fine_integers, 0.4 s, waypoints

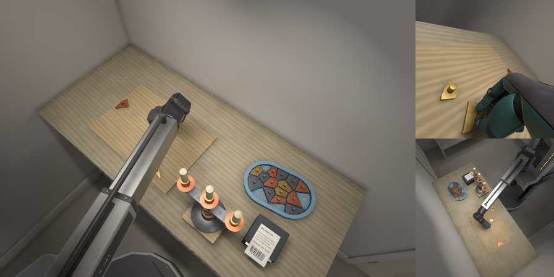R 645 445 33, 0 1 -100, -51 86 1, 6, tips 15 35 122, 24 54 121, 6 57 123, -8 30 73, -18 31 65. Base. Camera 414 -128 971, 33 36 -87, 74 -67 1
64477,44511,3300,-8362,30267,136,554,1511,3513,12203,2379,5385,12056,575,5748,12276,-794,2975,7258,-1755,3146,6527,0,0,0

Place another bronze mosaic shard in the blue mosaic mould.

65012,44879,7762,-8359,30255,-36,0,1493,3940,12107,2345,5250,12008,566,5507,12186,-803,3003,7099,-1691,3184,6519,-18,42,0
